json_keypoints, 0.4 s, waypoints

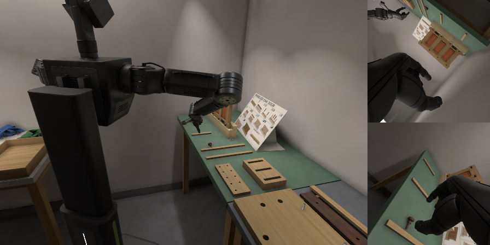R 423 -344 164, 26 -22 -94, 88 45 14, 25, tips 12 13 104, 12 65 106, 5 37 62, -8 34 56, -18 33 50. L 631 337 336, 94 -33 -1, 33 93 18, 22, tips 12 -16 104, 13 -63 105, 6 -36 62, -8 -34 55, -17 -32 50. Base. Camera -575 -554 640, 88 26 -39, 28 -96 0
{"right": {"points": [391.5, -317.3, 276.8, 402.7, -353.8, 160.7, 442.8, -333.5, 167.1], "thumb": [12.0, 13.0, 104.2], "index": [12.4, 65.2, 105.6], "middle": [5.5, 36.8, 62.4], "ring": [-8.0, 33.6, 55.7], "little": [-18.3, 33.1, 50.3]}, "left": {"points": [518.2, 377.0, 337.0, 638.2, 356.5, 339.6, 624.4, 317.7, 332.2], "thumb": [12.4, -15.5, 104.2], "index": [12.8, -63.5, 105.4], "middle": [5.6, -36.4, 62.1], "ring": [-8.1, -33.8, 55.2], "little": [-17.4, -32.2, 49.5]}, "base": [0.0, 0.0, 0.000]}

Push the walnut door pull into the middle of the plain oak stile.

{"right": {"points": [553.5, -289.8, 287.4, 539.3, -333.5, 174.4, 583.6, -334.6, 178.0], "thumb": [12.0, 13.5, 104.2], "index": [12.4, 64.9, 105.6], "middle": [5.5, 36.9, 61.7], "little": [-18.2, 33.1, 50.4]}, "left": {"points": [517.5, 377.8, 337.4, 637.4, 357.0, 339.9, 623.7, 318.4, 332.5], "thumb": [13.2, -15.2, 104.2], "index": [12.4, -63.8, 104.9], "middle": [5.6, -36.4, 61.6], "ring": [-8.2, -33.7, 55.2], "little": [-17.2, -32.3, 49.6]}, "base": [-0.2, 0.1, 0.000]}
